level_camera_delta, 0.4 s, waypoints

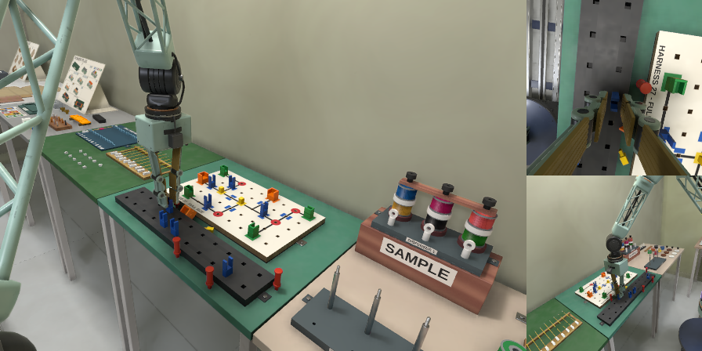R -240 480 825, 0 100 0, 67 0 74, 24. Base. Camera 530, 3 43 90, 100 -7 0

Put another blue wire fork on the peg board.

R500500500500500500476 B500500500
